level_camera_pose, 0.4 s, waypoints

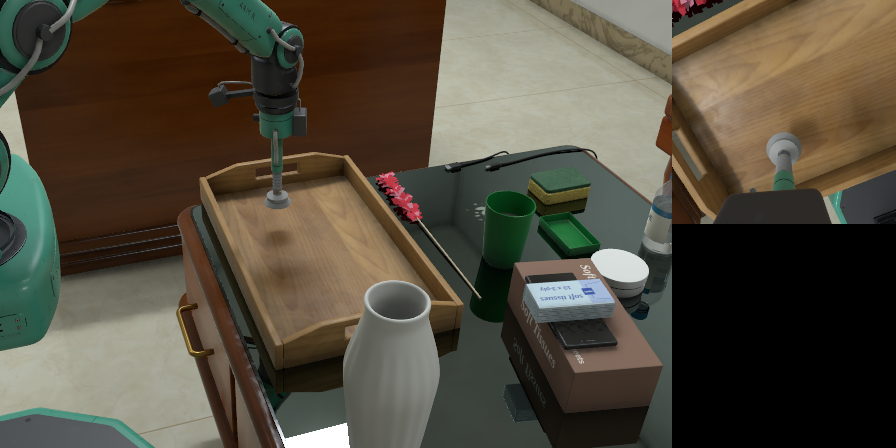R -74 716 1139, 0 100 0, 1 0 -100, 40. Camera 775, 2 55 83, 100 -3 0
R482679535500600500501500400040

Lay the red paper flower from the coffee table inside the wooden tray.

R481692535
